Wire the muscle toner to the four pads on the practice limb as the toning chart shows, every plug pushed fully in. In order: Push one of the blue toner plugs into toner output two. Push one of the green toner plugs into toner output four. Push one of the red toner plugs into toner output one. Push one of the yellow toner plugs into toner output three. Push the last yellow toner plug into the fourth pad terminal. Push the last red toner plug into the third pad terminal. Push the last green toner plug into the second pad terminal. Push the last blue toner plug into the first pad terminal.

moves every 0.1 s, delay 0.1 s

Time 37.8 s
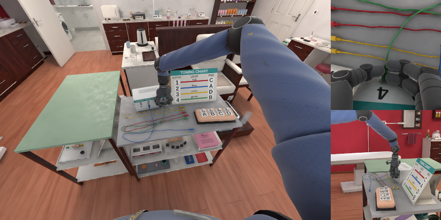C545 R497673432500600499405500469002t500486659i515509660m485511660e572532371

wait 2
R499498497
R499497499
R497497505
R496498511
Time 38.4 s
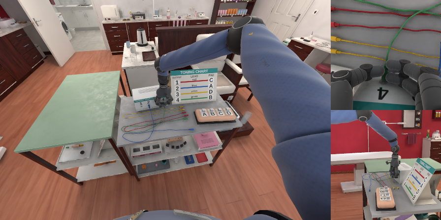C545 R498673432500600499405500468002t500486659i515509660m485511660e572532372

R496497509
R497497504e493501501
Re495498500
hold
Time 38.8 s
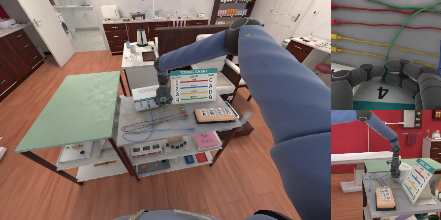C545 R497673434500600499405500468002t500486659i515509660m485511660e570532372

hold
hold
R498497499
R498497498
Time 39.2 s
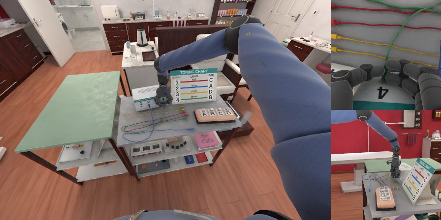C545 R497673434500600499405500468002t500486659i515509660m485511660e570531372

R499498497
hold
R498498497
R498498497
hold
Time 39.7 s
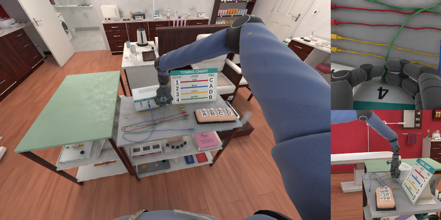C545 R498672433500600499405500468002t500486659i515509660m485511660e571531371

hold
R499498498500498500500e500507501
R500498499500496500500e502509501
R501498500500495500500e503510501
R501498500501496500500e502509501
